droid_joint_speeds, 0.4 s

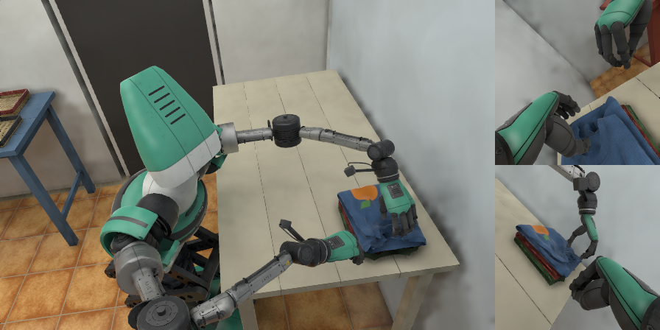R joints 127 47 -111 109 68 -26 38, 609 -30 900, 27 25 -93, 69 63 37, 0, tips 13 41 123, 22 49 125, 4 50 125, -12 50 122, -27 53 109. L joints 108 26 -78 55 101 -66 -35, 718 98 905, 7 2 -100, -50 87 -2, 53, tips 15 -13 124, 21 -81 125, 4 -81 125, -13 -82 121, -28 -84 109. Torso joints 128. Base. Camera 606 -648 1751, -29 71 -65, 95 29 -11

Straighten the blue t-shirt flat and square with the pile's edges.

[0.00, 0.00, 0.00, 0.00, 0.00, 0.00, 0.00, 1.00, 0.000, 0.000, 0.000, 0.000, 0.000, 0.000, 0.000, 0.000, 0.000, 0.000, 0.000, 0.000, 0.000, 0.000, 0.000, -0.02, 0.02, 0.03, -0.06, 0.03, -0.05, -0.10, 0.58, 0.001, -0.017, -0.001, 0.000, 0.017, 0.000, 0.000, 0.017, 0.001, 0.000, 0.019, 0.000, 0.000, 0.018, 0.000, 0.000, 0.000, 0.000, 0.000]
